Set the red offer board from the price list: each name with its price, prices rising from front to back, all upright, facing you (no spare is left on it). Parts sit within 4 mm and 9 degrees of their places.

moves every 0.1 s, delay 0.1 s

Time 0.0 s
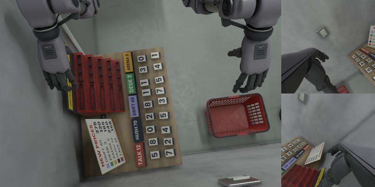C577 R447665310500600500514500401096t515488623i526605624m505606625r484606622l460602603e449680381 L574663310500600500486500599096t515512623i526395624m505394625r484394622l460398603e550671385

hold
L501506510501500501500
L503515525504499501500
L503525539505498502500
L501532546505498503500
L499537549505499504500
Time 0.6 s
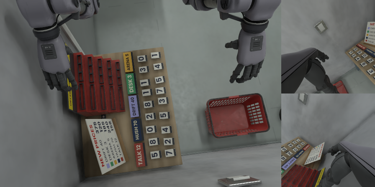C577 R447665310500600500514500401096t515488623i526605624m505606625r484606622l460602603e449680381 L575670321498600505484495599096t515512623i526395624m505394625r484394622l460398603e551677392

L498538551505498504500
L496536550505498504500
L494537552506497504500
L494535551506497503500
L494535551505497502500
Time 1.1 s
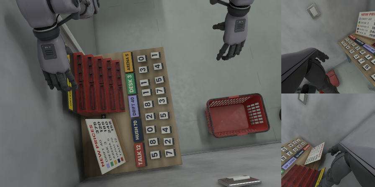C577 R447665310500600500514500401096t515488623i526605624m505606625r484606622l460602603e449680381 L572690349490599513481485597096t515512623i526395624m505394625r484394622l460398603e551691418

L495533547504497501500
L496530541502497500500
L497524531
L498517521499499499500
L500510511
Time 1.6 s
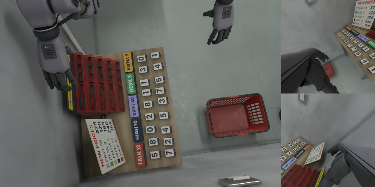C577 R447665311500600500514500401096t515488623i526605624m505606625r484606622l460602603e449680381 L569705371489598517477481595096t515512623i526395624m505394625r484394622l460398603e545695448

L500505505
L501502502
hold
hold
hold
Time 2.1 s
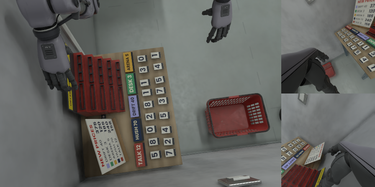C577 R447665310500600500514500401096t515488623i526605624m505606625r484606622l460602603e449680381 L570707373489598516476482595096t515512623i526395624m505394625r484394622l460398603e544694454

hold
B503505498
B507512495
B513521491
B518529488
B522536485
L501500499 B526542483
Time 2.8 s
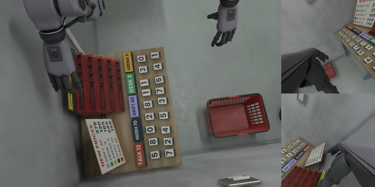C577 R452665308500600500512500401096t515488623i526605624m505606625r484606622l460602603e456680379 L576708368490598516478482596096t515512623i526395624m505394625r484394622l460398603e553694449

B530548480
B533553478
B534555477
B536558476
B537559475
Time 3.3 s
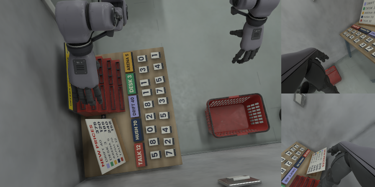C577 R469665299500600500504500400096t515488623i526605624m505606625r484606622l460602603e479680369 L598708349491598517486482597096t515512623i526395624m505394625r484394622l460398603e581694432

B538560475
B537559475
B535555477
B533552478
B530548480
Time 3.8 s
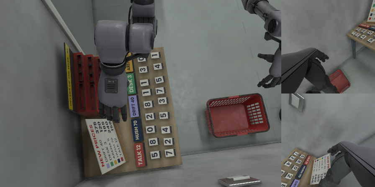C577 R489665286500600500495500400096t515488623i526605624m505606625r484606622l460602603e505680355 L622708324493598518494482598096t515512623i526395624m505394625r484394622l460398603e612694409

B526543482
B522536485
B517528488
B513521491
B508513495
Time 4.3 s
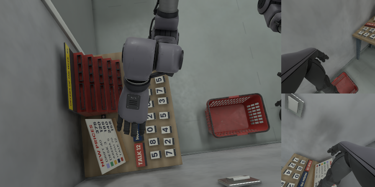C577 R502665276500600500489500401096t515488623i526605624m505606625r484606622l460602603e523680344 L637708306494598518501482598096t515512623i526395624m505394625r484394622l460398603e633694391

hold
hold
hold
hold
hold
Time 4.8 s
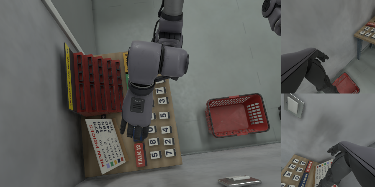C577 R504665274500600500488500401096t515488623i526605624m505606625r484606622l460602603e525680342 L639708303494598518502482598096t515512623i526395624m505394625r484394622l460398603e636694388

hold
hold
R500502500 L500502500
R500508500e500508500 L500508500e500508500
R500517500e500517500 L500517500e500517500
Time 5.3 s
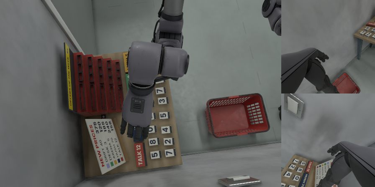C577 R504666274500600500488500401096t515488623i526605624m505606625r484606622l460602603e525680342 L639708303494598518501482598096t515512623i526395624m505394625r484394622l460398603e636694388

R500524500e500523501 L500524500e500522501
R500526500e500524503 L500526500e501521503
R500524500e500522502 L500524501e501520502
R500522500e500522501 L500522500e500521501
R500520500e500520499 L500519499e500521499
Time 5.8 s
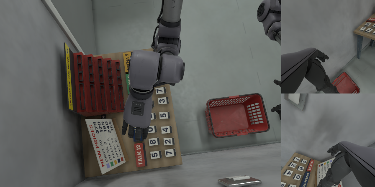C577 R504678274500600500488500401096t515488623i526605624m505606625r484606622l460602603e525691343 L639721303494598518502482598096t515512623i526395624m505394625r484394622l460398603e636704389

R500520500e500521499 L500520499e500522499
R500519500e500520498 L500519500e500521499
R500515500e500518496 L500516500e499522497
R500508500e500511495 Le499515496
L500501500
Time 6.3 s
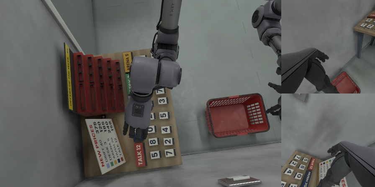C577 R504688274500600500488500401096t515488623i526605624m505606625r484606622l460602603e525702343 L639730303494598518501482598096t515512623i526395624m505394625r484394622l460398603e636715388

hold
hold
hold
Rt500503501i501506498m500507499r500496500l501498501
R500500500t500506501m500513496r501489502l502490505
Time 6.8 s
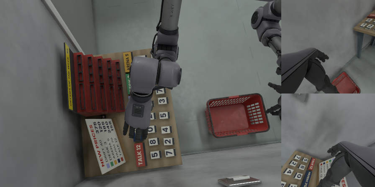C577 R504688274500600500488500401096t515488623i526606624m505607625r484606622l460602603e525703342 L639730303494598518501482598096t515512623i526395624m505394625r484394622l460398603e636717388

Ri501505498m500513496r501487502l502490505
Ri501505498m500510497r501487502l502489504
Ri501505497m500506498r501487501l502489503
Ri501505497m500505499r501487500l502489503
Ri501505497m500504499r501487499l502489502
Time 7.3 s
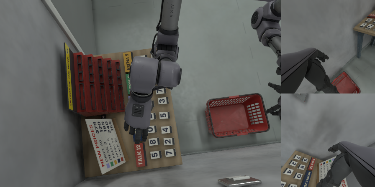C577 R504688274500600500488500401096t515494624i527612622m505623621r486586624l464586610e525703342 L639730303494598518501482598096t515512623i526395624m505394625r484394622l460398603e636717388

Rm500504499r501487499l502489501
Rm500503499r501487498l502489501
Ri501505497m500502500r501487497l502489500
Ri501505497r501488497l502489499
Rr501488496l502489499
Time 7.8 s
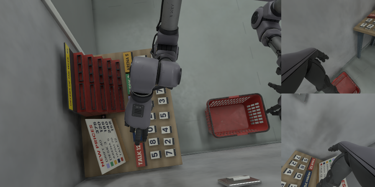C577 R504688274500600500488500401096t515494624i527614621m505628620r488566621l468568612e525703342 L639730303494598518501482598096t515512623i526395624m505394625r484394622l460398603e636717388

R500502502i501505497r501488495l502489498
R497512515501501502500r501489495l502489498
R493524529501502504500i501505497r501489494l502489497
R491537541501499505500i501505497r501490494l502490496
R490543546501496506500r501490493l502490496
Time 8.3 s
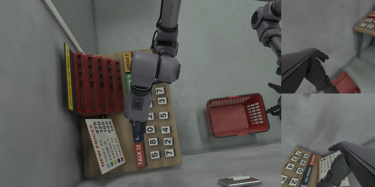C577 R502695282496600501487500401096t515494624i527615620m505628620r489547613l471551608e525707349 L639730303494598518501482598096t515512623i526395624m505394625r484394622l460398603e636717388

R490546548502493506500i501505497r501491493l502490495
R491547548502491506500r501491492l502491495
R492545548502490504500i501505497r501492492l502491494
R493545550503491502500i501505497r501492491l501493495
R493544550504494501500i501505497r500493491l501495496
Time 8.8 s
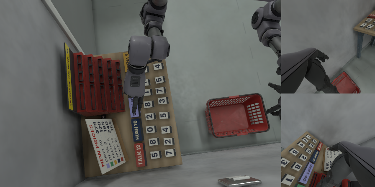C577 R497719308486599502501503400096t515494624i527617619m505628620r490533601l474535600e513716391 L639730303494598518502482598096t515512623i526395624m505394625r484394622l460398603e636717388

R492544550505496500500i501505497r500494491l501497497
R491544551506497499500i501505497r500496493l500498497
R489542551505497499500i501505497r500498494
R489543551505497498500i501505497r500499495l500499497
R489542550504497497500i501505497r500500496l500499497
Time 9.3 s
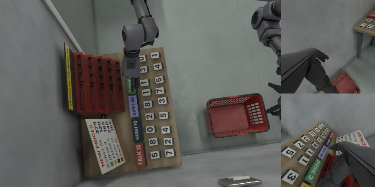C577 R492742335486598510509512401096t515494624i528622616m505628620r491526589l475531595e491696432 L639730303494598518502482598096t515512623i526395624m505394625r484394622l460398603e636717388

R489543550503496496500i501505497r500500496l500499497
R489541550502495495500r500500496l500499497
R491537546500494493500r500501496l500499497
R492532540499495493500r500501496l500499497
R494522528498497495500r500501496l500499496
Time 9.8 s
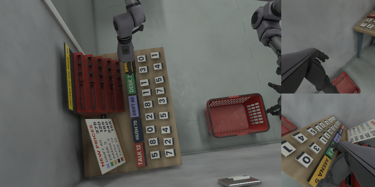C577 R486763361494599514519515403096t515494624i528628612m505628620r490526582l475529590e476670446 L639730303494598518502482598096t515512623i526395624m505394625r484394622l460398603e636717388

R496514518498498496500r500501496
R497507509r500501496l500499496
R498503504500499499500r500501496l500499496
Rr500501497l500499496
Rr500502497l500499496
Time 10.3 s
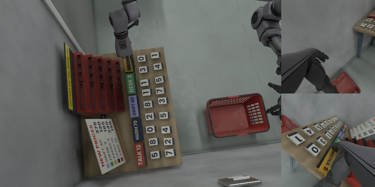C577 R484768368498599512522512403096t515494624i528628612m505628620r490528576l476527583e474666448 L639730303494598518501482598096t515512623i526395624m505394625r484394622l460398603e636717388

Rr500502497l500500497
Rr500502497l500500497
R500501500r500502497l500500497
R501504500r500502497l500500497
R501508501499500500500r500502497l500500497
R501506504r500502497l500500497
R499503508r500501498l500500497
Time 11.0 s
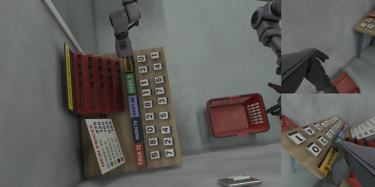C577 R485770368498599511522511403096t515494624i528628612m505629620r490532569l475527577e476668448 L639730303494598518501482598096t515512623i526395624m505394625r484394622l460398603e636717388

R498501511m500497501l500500497
R498500511m500494502l500501497
R499496508m500492503l500501497
R499492502m500492504l500501497
R497495492497500501500m500496502l500501497
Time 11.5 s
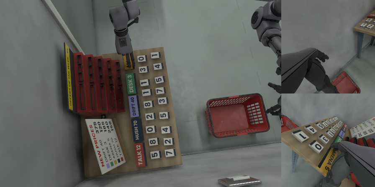C577 R484770372498599510522510403096t515494624i528628612m505626620r489533567l475528572e475664450 L639730303494598518501482598096t515512623i526395624m505394625r484394622l460398603e636717388

R495502483493500502500m500503499l500501497
R496505484493500501500m500505498l500501497
R498504489495500501500m500505498l500501497
R497502494l500501497
Rl500501497
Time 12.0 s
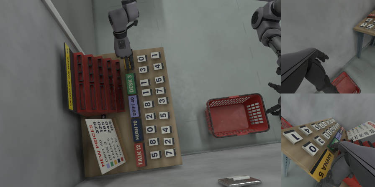C577 R482770366497600502522503403096t515494624i528628612m505627620r489533567l475529567e477668449 L639730303494598518501482598096t515512623i526395624m505394625r484394622l460398603e636717388

Rl500502497
hold
hold
R500505501
R500509503
R501509502
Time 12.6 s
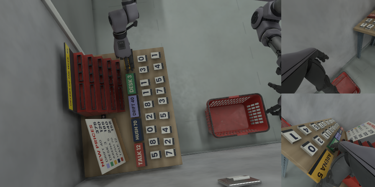C577 R482771366496600501522502402096t515494624i528628612m505628620r489533567l474532563e478669449 L639730303494598518501482598096t515512623i526395624m505394625r484394622l460398603e636717388

R501507501
hold
R500501500
hold
hold
Rt500511500m500492503
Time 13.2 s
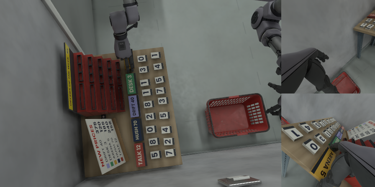C577 R482774366496600501522502402096t515494624i528628612m505628620r489533567l474532563e481672450 L639730303494598518501482598096t515512623i526395624m505394625r484394622l460398603e636717388

hold
Rt500509500
Rt500507500m500495502
Rt499508500m500492502
Rt498506501m500489503
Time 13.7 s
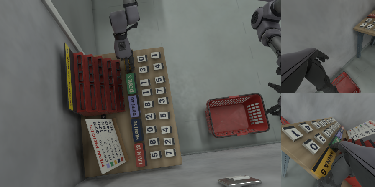C577 R482774366496600501522502402096t515503624i528628612m505624622r489533567l474532563e481672450 L639730303494598518501482598096t515512623i526395624m505394625r484394622l460398603e636717388

Rt498508501m500487504
Rt499511502
Rt500512502m500488504
hold
hold
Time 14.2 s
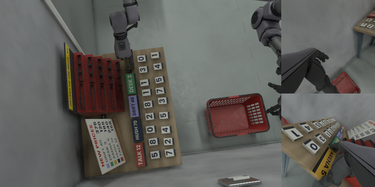C577 R482774366496600501522502402096t514501625i528628612m505621622r489533567l474532563e481672450 L639730303494598518501482598096t515512623i526395624m505394625r484394622l460398603e636717388

R499498501500501500500
R498493501
R498485500499500500500
R499479498499499502500
R500477490499498510500
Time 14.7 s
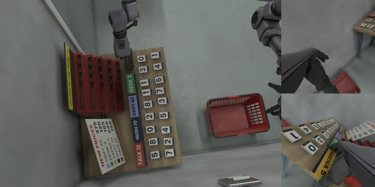C577 R482769366496600501521502402096t514501626i528628612m505622622r489533567l474532563e478668449 L639730303494598518501482598096t515512623i526395624m505394625r484394622l460398603e636717388

R500476480497496520500
R498474470492496529500
R495473465488497534500
R493475463488499536500
R492478461490500537500
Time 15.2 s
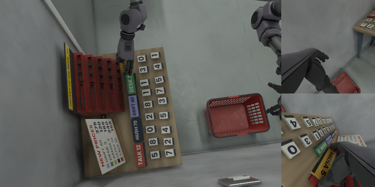C577 R478755352452587488526501403096t514501626i528628612m505622622r489533567l474532563e487674453 L639730303494598518501482598096t515512623i526395624m505394625r484394622l460398603e636717388

R491483458493501537500
R487487455496502538500
R482489451498503538500
R477490449498504537500
R474492452498504534500
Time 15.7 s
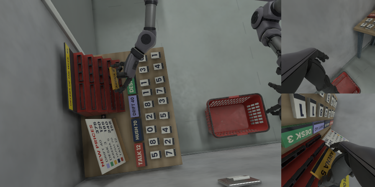C577 R470745328408535485519507402096t514502626i528628612m505622622r489533567l474532563e514701439 L639730303494598518501482598096t515512623i526395624m505394625r484394622l460398603e635717388

R474495459498503529500
R479499471499501521500
R486502481500500513500
R492503491501500507500
R496503495
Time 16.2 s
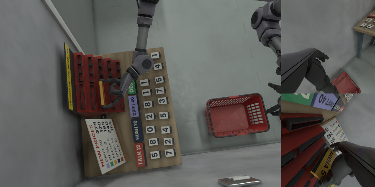C577 R459743312401496488511511401096t514502626i528628612m505622622r489533567l474532563e510711416 L639730303494598518501482598096t515512623i526395624m505394625r484394622l460398603e636717388

R499501499500500501500
R500500500
hold
hold
R500501499
R501503499
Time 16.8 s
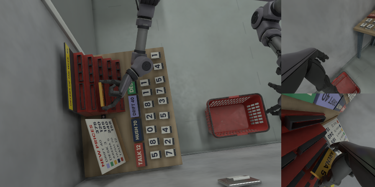C577 R458743311401494488511511401096t514502626i528628612m505622622r489533567l474532563e509712414 L639730303494598518501482598096t515512623i526395624m505394625r484394622l460398603e636717388

R501505498
R501506498499500500500
R500505499498500500500
R500506501498500500500
R500506502498500500500
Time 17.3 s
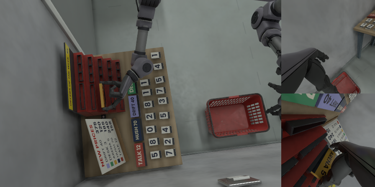C577 R459746310401494489511510401096t514501626i528628612m505621622r489533567l474532563e510712413 L639730303494598518501482598096t515512623i526395624m505394625r484394622l460398603e636717388

R500506501498500500500
hold
hold
hold
Rt502494499m500508497
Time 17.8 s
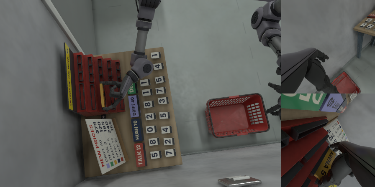C577 R459748311401493489511507401096t514501626i528628612m505622622r489533567l474532563e510713412 L639730303494598518501482598096t515512623i526395624m505394625r484394622l460398603e636717388

Rt504490498m500510495
Rt506490498m500513493
Rt502493499m500506497
Rt498499500m500499501
Rt497502500m500495503
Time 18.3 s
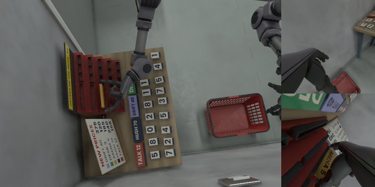C577 R459748311401493489511507401096t518491624i528628612m505634616r489533567l474532563e510713412 L639730303494598518501482598096t515512623i526395624m505394625r484394622l460398603e636717388

Rt497503500
hold
Rm500499501
hold
hold
hold
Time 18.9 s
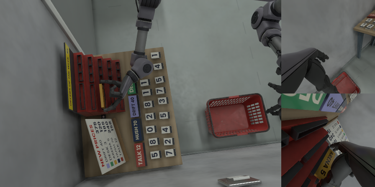C577 R459748311401493489511508401096t515494624i528628612m505629620r489533567l474532563e510713412 L639730303494598518501482598096t515512623i526395624m505394625r484394622l460398603e636717388

R509497501
R518495503500500498500
R522496507499502490500
R522498510500505482500
R527500511502507475500
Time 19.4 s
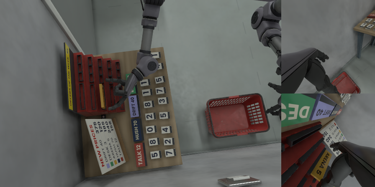C577 R466747313400503491509506401096t515494624i528628612m505628620r489533567l474532563e515713415 L639730303494598518501482598096t515512623i526395624m505394625r484394622l460398603e636717388

R532502513503507470500
R528504517502506468500
R518505520501505467500
R508509521501504467500
R504513521501502466500
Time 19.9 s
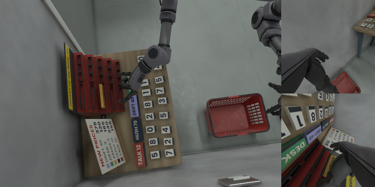C577 R479750322417556502503507400096t515494624i528628612m505628620r489533567l474532563e534711422 L639730303494598518501482598096t515512623i526395624m505394625r484394622l460398603e636717388

R504516520502499467500
R506517519504497467500
R509518518506495467500
R511518517507493468500
R511518516507494471500
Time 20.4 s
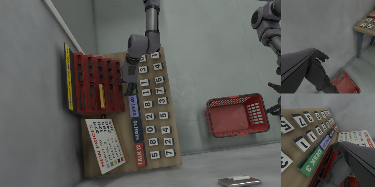C577 R484761333462593505513511401096t515494624i528628612m505628620r489533567l474532563e513705432 L639730303494598518502482598096t515512623i526395624m505394625r484394622l460398603e636717388

R510518515506496474500
R506515510504499481500
R502510506501501487500
R500506503500501493500
R499504502500501496500
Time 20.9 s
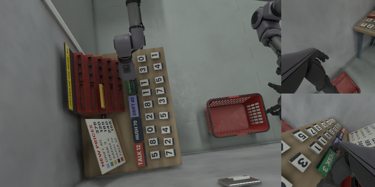C577 R489768339497599511522511403096t515494624i528628612m505628620r489533567l474532563e489694434 L639730303494598518501482598096t515512623i526395624m505394625r484394622l460398603e636717388

hold
hold
hold
R500504500
R501508500500500501500
R501506502
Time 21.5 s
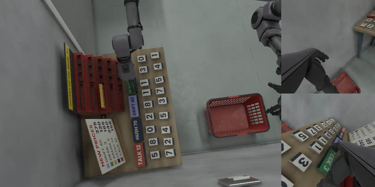C577 R489769339499599511522511403096t515494624i528628612m505628620r489533567l474532563e488694434 L639730303494598518501482598096t515512623i526395624m505394625r484394622l460398603e636717388

R500503505m500499501
R499502508m500497502
R499502509m500494503
R499501509m500491505
R498500508m500489505
